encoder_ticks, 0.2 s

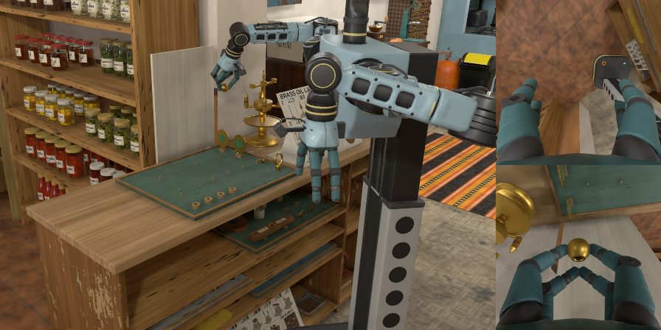R joints 76 116 -75 118 72 -76 -25, 338 -597 300, 24 -39 -89, 86 52 1, 25, tips 18 -20 130, 19 21 131, -19 7 126, -19 -5 126. L joints 92 116 -73 133 -78 104 -72, 263 428 335, 0 0 -100, 0 -100 0, 112, tips 19 66 131, 19 -66 131, -19 -66 131, -19 66 131. Torso joints 782. Base. Camera 552 1350 751, -15 -92 -37, -99 16 1
2909,3368,1190,3385,2868,1189,1760,25,18,-20,130,19,21,131,-19,7,126,-19,-5,126,3097,3363,1215,3557,1164,3237,1234,112,19,66,131,19,-66,131,-19,-66,131,-19,66,131,782,0,0,2048

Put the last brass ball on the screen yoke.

2924,3461,1206,3336,2926,1202,1625,10,18,-6,126,19,-3,121,-19,-1,122,-19,2,123,3098,3364,1215,3557,1164,3236,1234,112,19,66,131,19,-66,131,-19,-66,131,-19,66,131,782,0,0,2048
